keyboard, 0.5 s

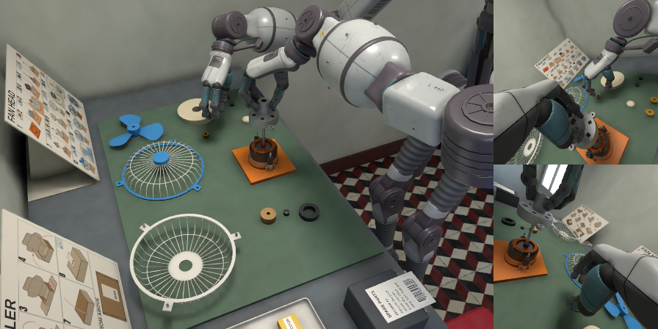R -104 740 1042, -7 98 -19, -39 -21 -90, 40, tips 21 28 153, 33 88 155, 9 88 155. L 32 626 915, -3 100 3, 99 4 -12, 19, tips 21 -36 153, 34 -74 155, 9 -77 154. Base. Camera 844, -1 68 73, 100 2 0

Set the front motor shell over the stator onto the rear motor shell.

L> f51 s1 x15
